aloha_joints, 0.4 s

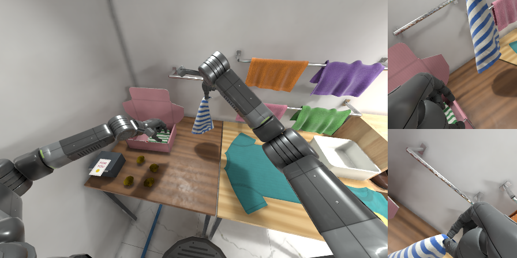R joints 76 -1 -50 71 20 -89 47, 635 33 1128, 21 2 -98, 98 1 21, 0, tips 16 40 122, 16 55 123, 7 45 63, -10 43 56, -22 42 51. L joints 53 62 -62 108 51 -41 40, 526 234 954, 18 -24 -95, -94 23 -24, 24, tips 15 -20 124, 16 -74 125, 6 -44 74, -10 -40 66, -21 -40 59. Torso joints 339. Base. Head 8 42. Camera 82 14 1436, 72 10 -68, 14 -99 0
[0.929, 1.077, -1.083, 1.877, 0.895, -0.711, 0.700, 0.25, 0.015, -0.020, 0.124, 0.016, -0.074, 0.125, 0.006, -0.044, 0.074, -0.010, -0.040, 0.066, -0.021, -0.040, 0.059, 1.332, -0.014, -0.865, 1.242, 0.348, -1.545, 0.818, 0.00, 0.016, 0.040, 0.122, 0.016, 0.055, 0.123, 0.007, 0.045, 0.063, -0.010, 0.043, 0.056, -0.022, 0.042, 0.051, 0.339, 0.000, 0.000, 0.000, 0.140, 0.735]

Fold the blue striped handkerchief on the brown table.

[0.791, 1.097, -0.996, 1.998, 0.716, -0.705, 1.056, 0.25, 0.015, -0.020, 0.124, 0.016, -0.074, 0.126, 0.006, -0.043, 0.074, -0.010, -0.040, 0.066, -0.021, -0.040, 0.058, 1.378, -0.021, -0.934, 1.266, 0.322, -1.764, 1.063, 0.00, 0.016, 0.042, 0.121, 0.016, 0.053, 0.123, 0.007, 0.045, 0.063, -0.011, 0.043, 0.056, -0.022, 0.042, 0.052, 0.337, 0.000, 0.000, 0.000, 0.141, 0.735]
